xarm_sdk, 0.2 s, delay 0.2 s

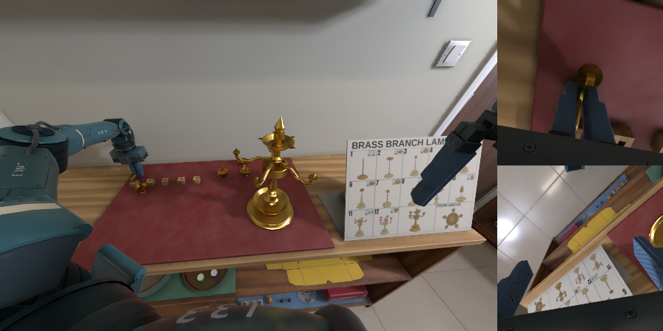R 320 -148 343, 0 0 -100, 0 100 0, 110. L 394 697 32, -1 0 -100, 51 -86 0, 9. Base. Head 26 37. Camera 107 38 487, 72 35 -60, 44 -90 0
right.set_servo_cartesian([319.6, -148.5, 342.7, 180.0, 0.0, -180.0])
right.set_gripper_position(850)
left.set_servo_cartesian([394.2, 697.0, 32.1, -179.8, 0.4, 30.4])
left.set_gripper_position(70)
base.move(0.0, 0.0, 0.0)
head.move(25.8, 37.2)

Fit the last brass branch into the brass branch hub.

left.set_servo_cartesian([394.6, 696.1, 49.1, -179.8, 0.4, 30.4])
left.set_gripper_position(0)
base.move(-0.1, -0.1, 0.0)
